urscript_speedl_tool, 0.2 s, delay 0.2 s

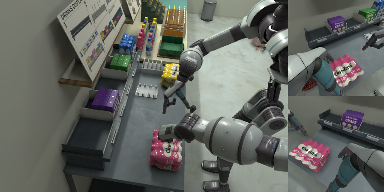R 232 920 927, 30 88 -37, -95 31 -3, 85, tips 21 -14 152, 21 130 153, 8 54 93. L 188 881 680, 37 89 27, 91 -29 -28, 85, tips 21 14 152, 22 -130 153, 8 -54 93. Base. Camera 1089, 3 67 74, 100 -5 0

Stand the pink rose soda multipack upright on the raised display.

speedl(in_tool([0.076, -0.005, 0.056, 0.08, 0.02, -0.02]), a=5) # right
rq_move(73) # right
set_thumb([0.000, 0.000, 0.000]) # right
set_index([0.000, 0.000, 0.000]) # right
set_middle([0.000, 0.000, 0.000]) # right
speedl(in_tool([-0.156, 0.041, 0.047, -0.07, 0.01, 0.01]), a=5) # left
rq_move(73) # left
set_thumb([0.000, 0.000, 0.000]) # left
set_index([0.000, 0.000, 0.000]) # left
set_middle([0.000, 0.000, 0.000]) # left
set_base([0.000, 0.000, 0.00])
